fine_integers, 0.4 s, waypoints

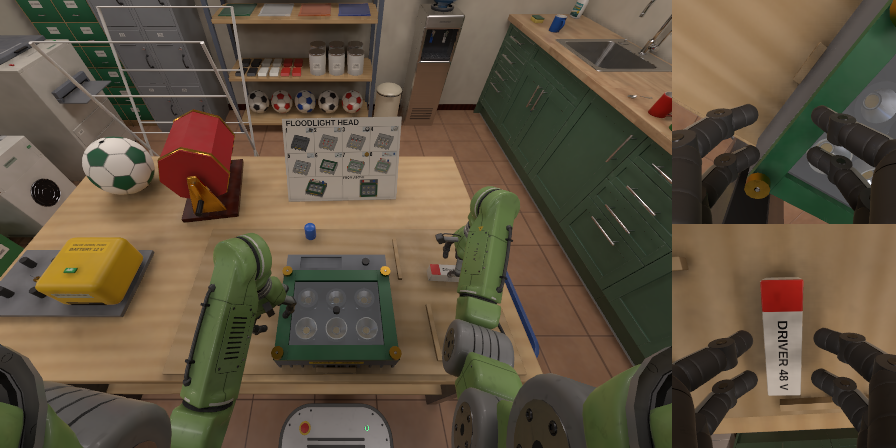R 509 -346 86, 0 0 -100, 100 -4 0, 46, tips 18 -31 147, 18 31 147, -18 30 147, -18 -31 147. L 340 154 142, 0 0 -100, 56 -83 0, 40, tips 19 28 146, 18 -28 147, -18 -28 146, -18 28 146. Base. Head 0 52. Camera 108 -1 784, 62 0 -78, 0 -100 0
50898,-34622,8569,-22664,-21691,-38,4594,1816,-3107,14659,1842,3087,14700,-1842,3038,14691,-1842,-3060,14655,34014,15354,14223,30028,9217,0,3995,1875,2809,14645,1842,-2786,14684,-1842,-2768,14611,-1842,2759,14636,0,0,0,16,9013

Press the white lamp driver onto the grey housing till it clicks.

50908,-34586,8411,-22684,-21719,-55,4615,1816,-3066,14657,1842,3108,14699,-1842,3056,14688,-1842,-3078,14652,34071,15386,14193,30032,9219,-11,3966,1883,2796,14648,1842,-2811,14687,-1842,-2785,14609,-1842,2776,14634,-12,-6,1,17,9011
